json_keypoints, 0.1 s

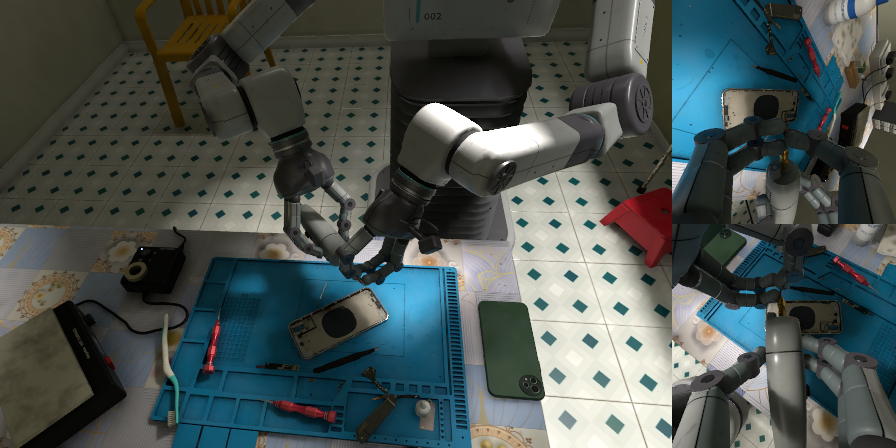R 634 -241 105, 44 33 -84, 60 -80 0, 33, tips 0 -25 145, 12 25 146, -12 25 146. L 702 -191 100, 42 -47 -78, 46 -63 63, 0, tips 0 9 128, 12 -7 130, -12 -5 130. Camera 1077 -134 632, -67 -14 -73, -12 99 -8
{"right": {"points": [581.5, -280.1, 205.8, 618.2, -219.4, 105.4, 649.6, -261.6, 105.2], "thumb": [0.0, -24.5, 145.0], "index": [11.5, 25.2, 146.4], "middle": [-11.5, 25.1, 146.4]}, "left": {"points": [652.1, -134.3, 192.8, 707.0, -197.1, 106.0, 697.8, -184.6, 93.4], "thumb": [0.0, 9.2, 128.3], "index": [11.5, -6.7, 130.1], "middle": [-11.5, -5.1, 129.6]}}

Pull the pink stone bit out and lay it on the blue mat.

{"right": {"points": [581.7, -280.3, 206.1, 622.7, -225.8, 105.6, 645.2, -256.0, 105.5], "thumb": [0.0, 3.1, 132.8], "index": [11.5, 2.3, 138.5], "middle": [-11.5, 2.3, 138.5]}, "left": {"points": [652.8, -133.6, 193.1, 707.6, -196.6, 106.3, 698.5, -184.0, 93.7], "thumb": [0.0, -5.8, 118.3], "index": [11.5, 7.4, 121.8], "middle": [-11.5, 6.9, 122.6]}}
